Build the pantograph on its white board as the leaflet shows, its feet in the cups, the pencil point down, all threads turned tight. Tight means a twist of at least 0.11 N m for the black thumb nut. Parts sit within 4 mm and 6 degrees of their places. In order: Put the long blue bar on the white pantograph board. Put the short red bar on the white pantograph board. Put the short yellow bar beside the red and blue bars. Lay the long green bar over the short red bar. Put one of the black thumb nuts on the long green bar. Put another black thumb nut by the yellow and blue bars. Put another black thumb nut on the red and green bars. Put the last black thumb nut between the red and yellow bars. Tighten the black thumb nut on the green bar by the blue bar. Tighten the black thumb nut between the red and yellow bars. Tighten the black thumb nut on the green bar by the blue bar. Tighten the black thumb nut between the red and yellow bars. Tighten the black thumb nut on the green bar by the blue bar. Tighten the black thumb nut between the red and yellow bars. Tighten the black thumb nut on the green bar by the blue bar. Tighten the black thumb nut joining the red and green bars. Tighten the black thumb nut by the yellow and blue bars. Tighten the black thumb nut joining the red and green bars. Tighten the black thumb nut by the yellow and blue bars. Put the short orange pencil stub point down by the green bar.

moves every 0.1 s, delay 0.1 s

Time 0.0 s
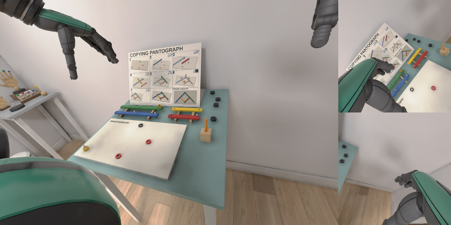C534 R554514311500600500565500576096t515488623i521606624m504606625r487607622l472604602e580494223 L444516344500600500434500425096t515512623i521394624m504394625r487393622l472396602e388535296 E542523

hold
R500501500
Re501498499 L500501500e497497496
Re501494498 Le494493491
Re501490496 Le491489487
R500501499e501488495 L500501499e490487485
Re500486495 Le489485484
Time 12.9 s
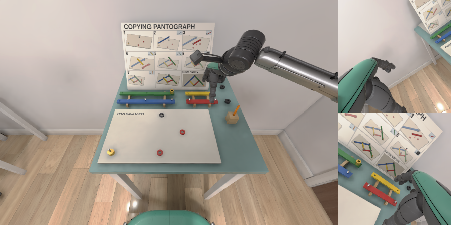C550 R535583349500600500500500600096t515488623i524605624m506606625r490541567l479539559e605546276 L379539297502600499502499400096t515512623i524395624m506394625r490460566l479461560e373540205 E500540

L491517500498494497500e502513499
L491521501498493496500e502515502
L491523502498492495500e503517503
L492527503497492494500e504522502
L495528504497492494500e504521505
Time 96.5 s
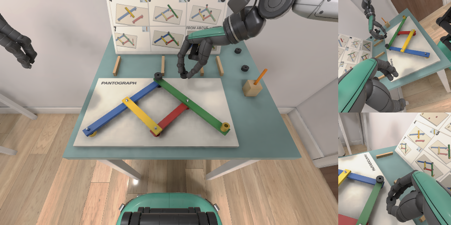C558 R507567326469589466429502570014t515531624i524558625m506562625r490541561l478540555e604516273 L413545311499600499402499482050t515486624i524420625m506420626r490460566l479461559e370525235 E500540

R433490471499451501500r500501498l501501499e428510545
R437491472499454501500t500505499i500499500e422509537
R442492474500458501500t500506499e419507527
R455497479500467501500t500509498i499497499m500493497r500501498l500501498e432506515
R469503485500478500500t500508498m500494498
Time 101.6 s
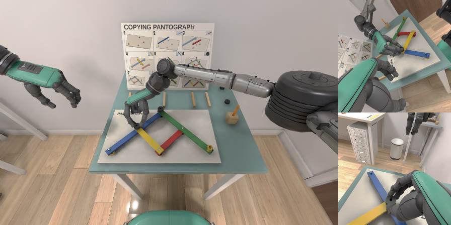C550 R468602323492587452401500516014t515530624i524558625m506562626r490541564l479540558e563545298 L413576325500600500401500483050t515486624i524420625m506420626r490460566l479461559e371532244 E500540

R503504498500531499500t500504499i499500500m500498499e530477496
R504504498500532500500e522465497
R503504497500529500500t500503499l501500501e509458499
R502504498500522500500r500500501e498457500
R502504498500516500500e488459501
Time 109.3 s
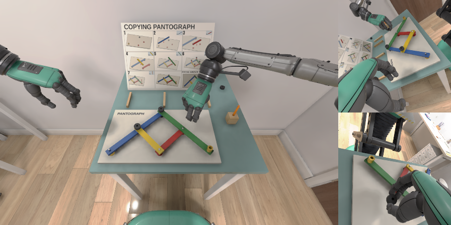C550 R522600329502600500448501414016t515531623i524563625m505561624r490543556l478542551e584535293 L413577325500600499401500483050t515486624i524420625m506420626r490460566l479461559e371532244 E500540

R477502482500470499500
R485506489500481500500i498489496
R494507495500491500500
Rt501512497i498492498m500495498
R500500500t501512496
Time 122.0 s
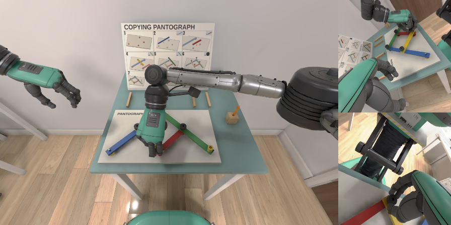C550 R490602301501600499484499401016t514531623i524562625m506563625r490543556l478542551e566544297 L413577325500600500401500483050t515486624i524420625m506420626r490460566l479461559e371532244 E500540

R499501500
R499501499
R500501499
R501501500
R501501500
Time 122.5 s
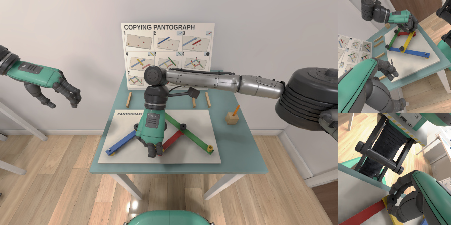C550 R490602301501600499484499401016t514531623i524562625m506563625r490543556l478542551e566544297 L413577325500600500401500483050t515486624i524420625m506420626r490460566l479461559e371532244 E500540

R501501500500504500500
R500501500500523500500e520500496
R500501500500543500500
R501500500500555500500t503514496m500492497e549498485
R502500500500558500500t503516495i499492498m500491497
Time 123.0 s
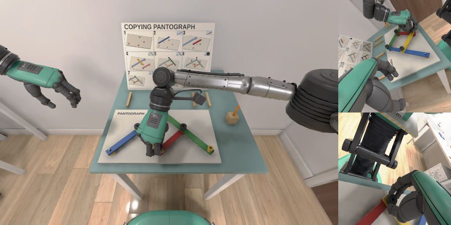C550 R490603301501600499456500410016t514531623i524562625m506563624r490543556l478542551e573544296 L413577325500600499401500483050t515486624i524420625m506420626r490460566l479461559e371532244 E500540

R501500500501557500500t504518494i498491498m500490496
R500500500501555500500t503519494e536486483
R500500499500550501500i498490497
R500500499500545501500
R500500499500543500500
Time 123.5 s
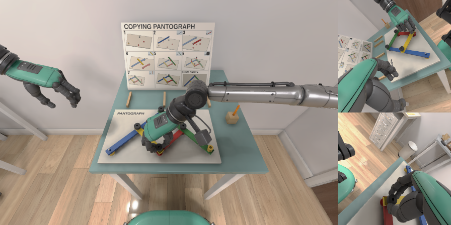C550 R490603301501600500400501492015t514532624i524562625m506563625r490543556l478542551e594538287 L413576325500600499401500483050t515486624i524420625m506420626r490460566l479461559e371532244 E500540

R500501499500543500500
R500501499500545500500
R499500500500549500500
R499500500500553500500t505519494i498491497e477521511
R499500500500556499500
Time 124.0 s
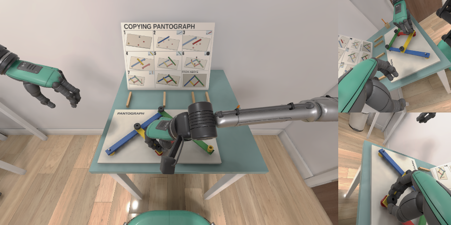C550 R490603300501600499425501566015t513532624i524562625m506563625r490543556l478542551e592544287 L413576325500600500401500483050t515486624i524420625m506420626r490460566l479461559e371532244 E500540

R499500500500558499500
R499500500500558499500e445525516
R499500500500555499500e446520513
R499501500500550498500e448504513
R499501500500549498500e450483515
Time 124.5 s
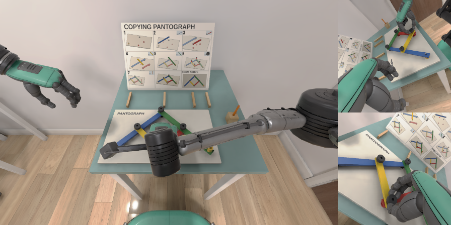C550 R490603301500600499503501600015t514532624i524562625m506562624r490543556l478542551e573553293 L413576325500600500401500483050t515486624i524420625m506420626r490460566l479461559e371532244 E500540

R500500500500550498500e450462516
R500500500500537498500e465465511
R500500500499518498500
R501500500
hold
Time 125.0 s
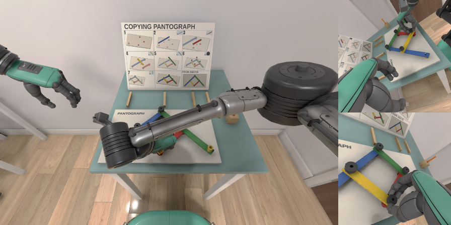C550 R490603301501600500564499576015t514532624i524562625m506562624r490543556l478542551e554542299 L413576325500600499401500483050t515486624i524420625m506420626r490460566l479461559e371532244 E500540

R501500500500500500500
hold
Rt504514496i498494498m500493498 L501500500t500498500i500502500m500502500
Rt504513496m500494498 L509500502500499500500t500495500i500505500m500505500
L520500505500498500500m500505500
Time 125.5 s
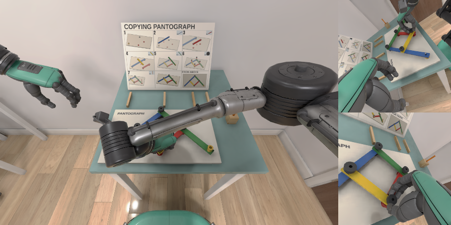C550 R490603301501600500564499576016t515531624i524562625m506562624r489543556l478542551e554542299 L413576325500600500401500483050t515486624i524421625m506421626r490460566l479461559e371532244 E500540

Rt503514496 L535499509500498500500t500495500i500505500m500505500
Rt502514496 L549500512500497501500t500496500i500504500m500504500
L558501514500494501500t500499500i500501500m500501500
L561502515501490500500t501492499i499504500m500504499r500500499l500500499
Rt502516495i499492498m500493497 L562505515501481499500t500498500i500501500m500501500r499500500l499500500
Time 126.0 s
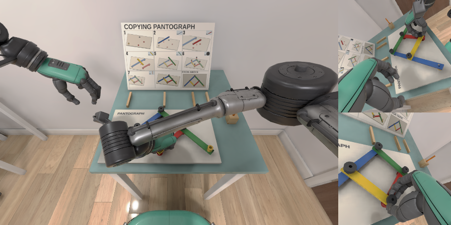C550 R490602301501600500564499576016t516531624i523562625m506562625r490543556l478542551e554542299 L432577330499600499403499478037t515479624i524427625m506428626r490460566l479461559e374534253 E500540

Rt502518493i499491497m500492496 L561510514501472500500t500493499i500504499m500505499r500500499l500500499e512500524
Rt502520493i498490497m500491496 L554514512501464500500t499502500i500499500m500499500r500500501l500500501
Rt501515495i498493497m500493497 L545515511501460500500i500499500
Rt501513496i498494498m501494498 L539517509501457499500
L537517509501455500500
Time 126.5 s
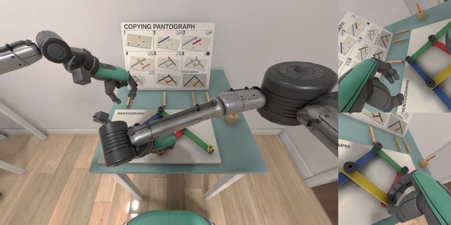C550 R490602301501600500565499576016t516531624i523562625m505562624r490543556l478542551e554542299 L460582337499600499425498434032t515476624i523429625m506429625r490460566l479461560e380535266 E500540

L536518509502453500500
L536518509502452500500
L535518510502452500500
L535518510501453500500
L529519508501460501500
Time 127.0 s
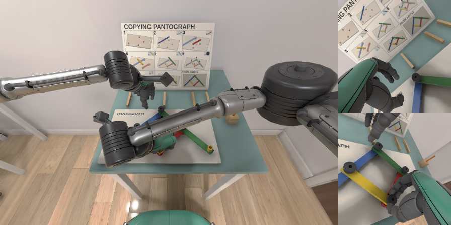C550 R490602301501600500565499576017t515531624i523563625m507562625r490543556l478542551e554542299 L479591341500600499495499400034t515477624i524429625m506428625r490460566l479461560e398540284 E500540

L521521504501472501500
L510521502500484501500
Rt501516495i499493498m499493497 L503518501
Rt501514496i499494498m499494497 L500512501
L499506500
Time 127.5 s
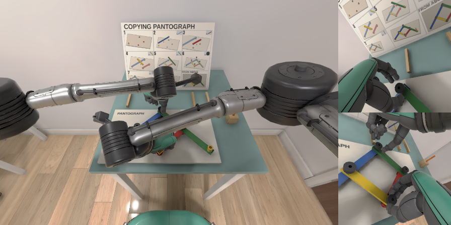C550 R490602301501600500565499576017t515531624i523562625m506562625r490543556l478542551e554542299 L488601344500600499537499407034t515477624i524429625m506428625r490460566l479461560e417547293 E500540

Rm500494498 L500501500
hold
Rt501513496
Rt500506498i500497499m500497499 L500500500t500496500i500504500m500504500e500497501
Rt500499500i500501500m500500499e499494501 L501500499500499499500e501497501
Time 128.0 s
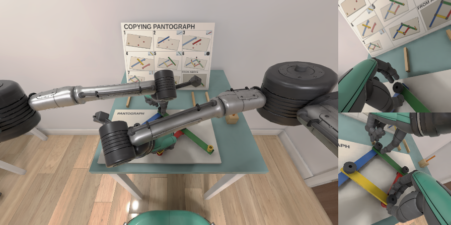C550 R490602301501600500565499576017t515531624i523563625m506562625r489543556l478542551e554542299 L488602344500600499537500407033t515477624i524429625m506429625r490460566l479461560e417548293 E500540

Rm500501500 L501500499i500504500m500504500
Rt500499500i500502500m500502500 L501500499t500497500i500504500m500505500
R500500500500489500500t500498500i500502500m500502500e505486501 Li500504500
R500499500499471501500t500497500i500504500m500504500 L500500500t500497500i500504500m500504500
R500498499499458501500e528473500 Li500503500
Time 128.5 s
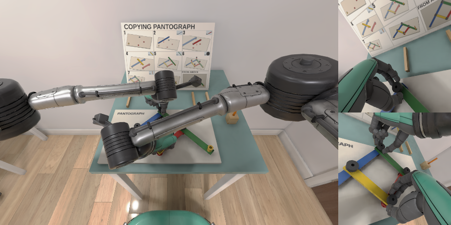C550 R490603301501600499550500586023t515527624i524566625m506565624r489543556l478542551e557537299 L489603344500600500538499408021t515472624i524436625m506436625r490460566l479461560e417547293 E500540

R501498499500454501500i500502500m500502500 Lt500497500
R501499499500454500500t500499500i500501500m500501500r500498504l501498502 L500500500500513500500t501493499i499504499m500503499r500500499l500500499
R500499500500455500500t500498500i500501500m500501500r500499503l501498505 L499500500500533500500t502479493i498511496m500510496r500500497l501500497
R500499500500455501500m501502501r500498507l500499504 L499501500500548500500t504468486i498517493m499515492e464490484
R500499500500454501500r500500504l500499503 L499500499500552500500t503473489i498514495m500513494r500500497
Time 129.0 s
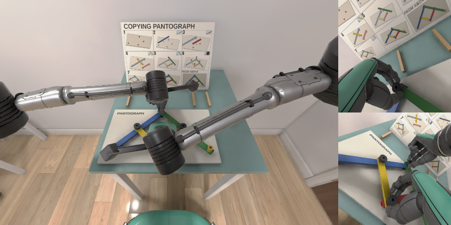C550 R489602301502600499481501598028t515525624i524568625m506568624r490542559l478540554e571528297 L488603344500600499510499401016t516469624i523437625m506438625r490460564l479461558e412546291 E500540

R501499499500454501500r500499503l500500502 L499500500500550500500t502475490m500512495r500500497l501500497
R501500500500454501500i500501500r500500502e532486484 L500500500500547499500t500477492m500511496
R501500501499455501500r500500502l501500502 L500500501500543499500t499479492i498512496m500510496r500500497
R500500501499457501500r500500502 L499500500500539499500t499482494i499510497m500508497r500500497l500500498
R500500501499462501500r500500502l501500502 L499500500500535499500t499486496i499508498m500506498l500500498
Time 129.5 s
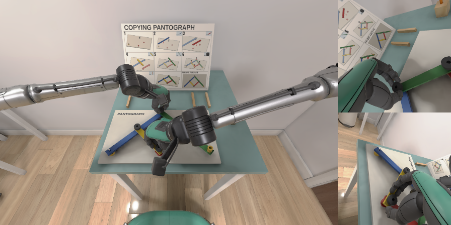C550 R490603300502600499412502548030t515524624i524569625m507569625r490541564l479539558e588519289 L488603344499600499429499429015t516468624i524438625m506439624r491460560l480461554e399542285 E500540

R500499501500467501500l500500502 L500500501500533499500t498489496i499507498m500505498r500499497l500499498
R500499502500471501500r500499501e493492501 L500500501500534499500t498491497i499506498
R500500502500473500500r500499501e504516502 L500501500500535500500t498492498i499505499m500504499l500499499e511507507
R500501501500471500500 L500501500500538500500t498490498i499506499r499499499l500499499
R500499500500466500500 L500500501500542500500t499487496i498507498m500506498
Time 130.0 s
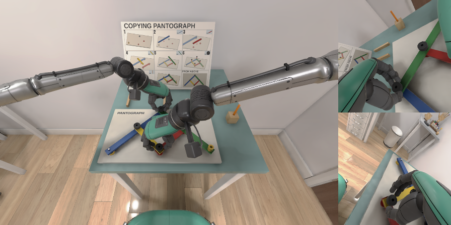C550 R490603300502600499400502502030t515524624i524569625m507569625r490540566l478539560e587515289 L488603344500600500403499475017t515470624i524438625m506438625r491459557l479460552e401544286 E500540

R500500499499461501500 L500501500500546500500r499499499l500499499
R500499500499456501500e485529510 L500501500500550500500t499489497i499506498m500505498r500499499
R500500501500454501500 L500501501500552500500t499491497i499505498m500504498l500499499
R499500500500453500500 L500501501500553500500r500499499e556494519
R499500499500454500500 L500501500501553500500
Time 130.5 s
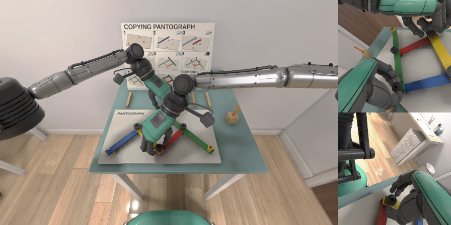C550 R490603301501600499424500435030t515524624i524569625m507569625r490540566l478539560e583531293 L488603344501600500416501555016t515470624i524438625m506439625r490458556l478458551e418547294 E500540

R500500500500454500500e461506512 L501500501501553501500t499488497i499506499m500505499
R500500500500465500500 L501500500500540501500t500483495i498509497m500507497
R500500500500482500500 L501499500500521501500t500481494i498510497m500509497
L499500500t499484495
Lt499485495i499509497m500508497
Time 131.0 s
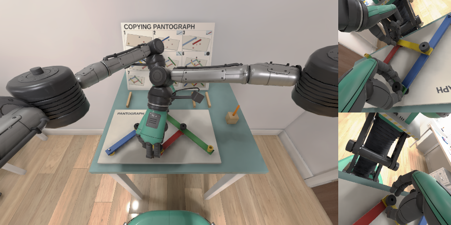C550 R490603300501600499471499404030t515524624i524569625m507569625r490540566l478539560e568535298 L488603344501600500466501594016t515469624i524438625m506439625r490457556l478458551e443544299 E500540

Lt499486496m500507497
Lt499487496i499508498m500506497
Rt500502501i500498501m500497500 Lt499491498i499505499m500504498
R501500501501500500500t500504501i500496501m500495500 Lt500497500i499501500m500501500
Ri500496500m500495500 Lt500501500i500499500m500499500
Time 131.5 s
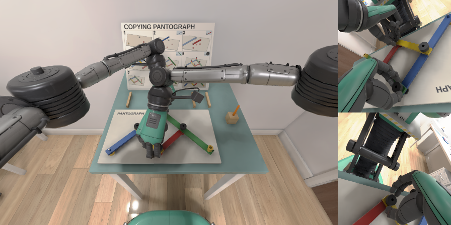C550 R490603301501600499470499404028t515525624i524569626m507568625r490540566l478539560e568535298 L488603344501600500466500594016t515469624i524438625m506438625r490457556l478458551e443544299 E500540

R501501500501500500500t500505500i500494500m500496500 Li500499499m500499500
Rt501507498i500495499m500497499 L500501501500496501500t500501500i500498500m500498500
R500500500t501516495i499491498m499493497r500500497l501500498 L500500501501482501500t500502500i500498500m500498500
R500500501500505500500i499492497m499493497 L500499500501467501500t500504500i500496500m500496500
R500500500500523500500t501515495i498492497m499493497r500500497l501501497e520497495 L499498500501459500500i500496500e448504493
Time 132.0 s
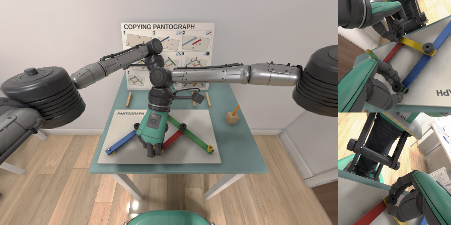C550 R490603301501600500470500405017t515531624i524564626m506563625r490540565l479539559e568534298 L488603344499600501452499588022t515472624i524435625m506435625r490457556l478458551e440544298 E500540

R500500500500542500500t502516495i498491497m500492497r500500497l501500497 L499499499500457499500t500501500i500497500
R501500500500551500500t503517494i498491497e542489486 L500499499500457499500t500501500m500497500r500500503l500502504
R501500499500552501500t503519494i499489497m500491497r500500497l500500498 L500499498500457499500r500501504
R501500499500550501500r500500497l500500498e530478486 L500499499500457499500t500501500i499500500r500503504l500501503e458498483
R500500500500546501500t503518494l500500498 L499499499500457499500r500502505l501501504
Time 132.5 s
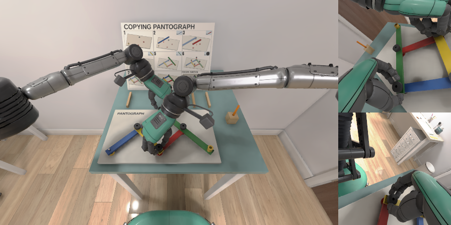C550 R490603301502600500413501450016t514532624i524563625m506563625r490540561l479540555e583531293 L488603344499600500405498532028t515474624i524431625m506431625r490458559l478460554e416547293 E500540

R500500500501540500500t503517494i498490496r500501497l500501498 L500499499500458499500t500501500r500501505l501501504
R500500499500536500500t503514495i498491497m500493497l500501498 L500500499501459499500m501500500l501501504
R500500499500532500500t503513496i498492497m500494497e500480496 L500500500500461499500r500500502e480486490
R500500499499531500500t503512496i498493498r500501499l500501498e507507497 L500499500500463500500r500500502l500500502
R500500499500534500500t503515496i498492498 L501499500500464500500l500500501
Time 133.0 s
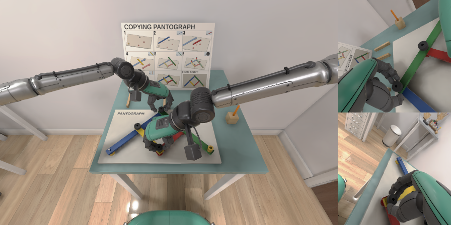C550 R490603301502600500401502513016t514531624i524563625m506562624r490541557l478541552e588517289 L488603344499600500408499462029t515475624i524431625m507431625r490460565l479461559e401543286 E500540

R500500500500537500500t503517494i499491497m499493497r500501499 L502500499500464500500
R500500500501542500500t503519494i499490497m499492497r500501499 L501500499500463500500
R499500501501547500500 L500499500500461500500
R499500501501551500500m500492497r499501499e475525514 L500499500501458500500
R499500501500553500500 L501500500501457500500
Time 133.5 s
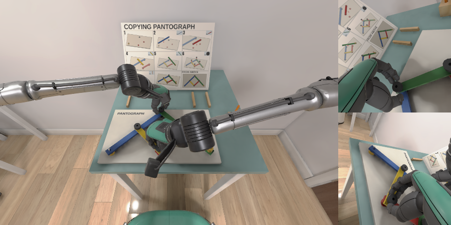C550 R490603301501600500434501575016t515532624i524563625m506562624r490542556l478541551e589529290 L488603344499600499449499414029t515475624i524431625m507431625r490460566l479461559e400540286 E500540

R500500501500554500500e455518518 L501500501501457500500
R500500500500553500500t503517494m500493497e449514516 L500501501500457500500
R500500501501551499500e450512513 L500500501500457500500
R500500500500545498500e454505509 L500499500500459500500
R500500500500529498500e470499505 L500500499500473501500
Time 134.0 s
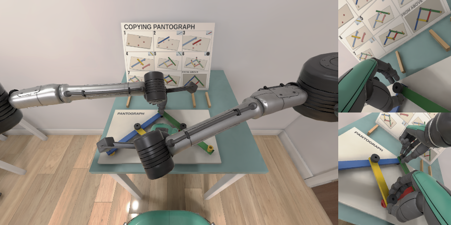C550 R490603301500600500518500598016t515531624i524563625m506562624r489543556l478542551e568538298 L488603344500600500521500402029t515475624i524431625m507431625r490460566l479461559e411544292 E500540

R500500500500512499500
L500500500499498501500
hold
hold
Rt502513496i498493498m500495498 L501500499t500498500i500502500m500502500
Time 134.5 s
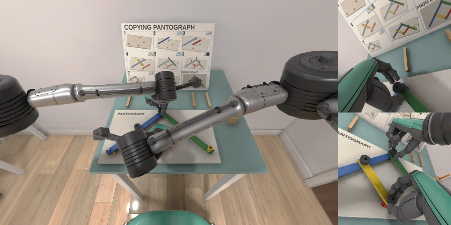C550 R490603301501600500535500594016t515531624i524563625m506562624r489543556l478542551e561538299 L488603344499600500537500407029t515475624i524431625m507431625r490460566l479461559e417545294 E500540

Rt501505499i499497499m500498499 L501500499499500499500t500496500i500504500m500505500
R500500500500501500500t500499500i500501500m500501500 Li500504500
R500500500500498500500t500499500i501501500m500501500 Lt500496500i500505500m500505500
R500499500499483500500t500499500i500502500m500502500 Lt500497500
R501498500499466499500t500498500i500503500m500503500e528481497 L500500500500503500500t501493498i500504499m499503499r500500499l500500499
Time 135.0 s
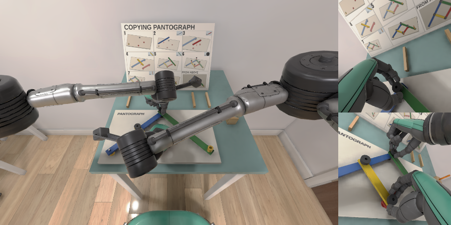C550 R490603301501600500532500595020t514529624i524564625m506564624r489543556l478542551e561538299 L489603344500600499537499407020t515471624i524436625m507436625r490460566l479461559e417546294 E500540

R501498499500456500500t500497500i500503500m500504500 L500500500500521500500t502480493i499509497m499509496r500500497l501499498
R501498499500455500500t500497500e540479490 L500501500500540500500t504469487i498514494m499514493l501500497e469491488
R500499499500455500500i500502500r500500501l500500501 L499500500500550500500t503473489i498513495m500513494r500500497l501499497
R500499500500455501500r500500503l500499504e539485484 L499500500500552499500i498513495m500514494r500500497
R501500500499454501500t501499500m500501500r501497505l501497504 L499500500500549499500t502475490m500513495r500500497l500500498
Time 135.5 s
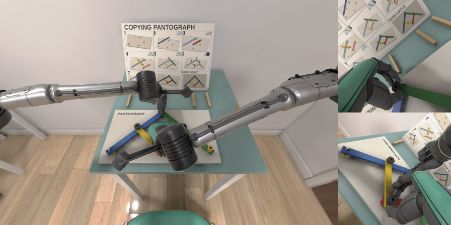C550 R490603301502600500459501591027t514526624i524568625m506568624r489542556l478542551e578529295 L488604344499600498484498401015t516467623i524438624m506438624r490460562l479460556e408543290 E500540

R501499500499455501500i500501500m500501501r500498506l501499504e528482485 L500500500500545499500t501476491i497512496m499512495r500500497l500500498
R501500500499456501500m500501501r500499503 L500500500500540499500t501478492i497511497m499511496l500500498
R500500500499459501500t500499500r500500502l500500502e505472493 L499500500500536499500t501481493i498510497m500510496r500499497l500499498
R500499500500464501500r500500502l500500502 L499500501500533499500t500483494i499509497m501508496l500499498
R500498501500469501500 L500500501500532499500t500487496i499508498m501507498l500499498
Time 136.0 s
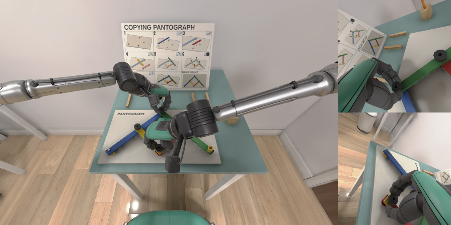C550 R490604300502600499405502533029t515525624i524569625m506569625r490540563l478540556e588516289 L488604344499600499419499441015t516468623i524438625m506438625r490459558l479460553e399540285 E500540

R500499502500472500500r500500502l501500502e496494501 L500500500500532499500t499488497i498507498m500506498r500499498
R499499502500473500500r500500502 L500500500500533500500t499488497i498506498l500499499
R500501500499469500500r500500502 L500501500500537500500t499489497r499499499l500499499
R500500500499464501500l500500501 L500501500500542500500i499505499m500505498r499498499
R500500500499460501500r500500501 L500501500500547500500t499489497e534508517
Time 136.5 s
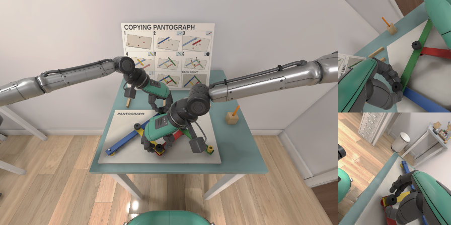C550 R490603301503600499402502480029t515525624i524569625m506569625r490540565l479539559e587523290 L488603344499600499400499499016t515469624i524438625m506437625r490458556l478458551e406545289 E500540

R500499500500457501500 L500501501500551500500
R500499500500455500500e474520513 L500501501500553500500i499506498
R500500500500454500500 L501501500500554500500
R499500500500454500500e464509513 L501501500500554500500
R500500500500456500500 L501501500500552500500
